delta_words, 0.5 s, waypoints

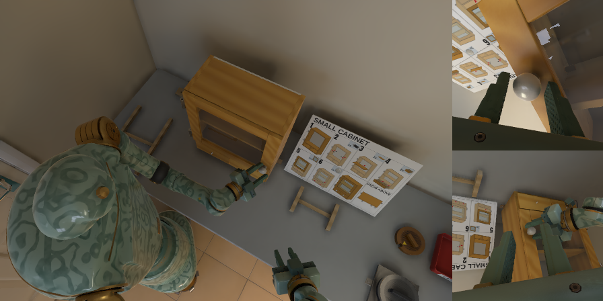R 162 852 61, -12 75 65, -99 -2 -15, 30. L 129 980 365, 78 14 61, -40 -64 66, 41. Base. Camera 1181, -1 91 42, 100 1 0

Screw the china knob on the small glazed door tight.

R right 0 L down 1 tipnear 21 ccw 4 tipright 16 B500500500
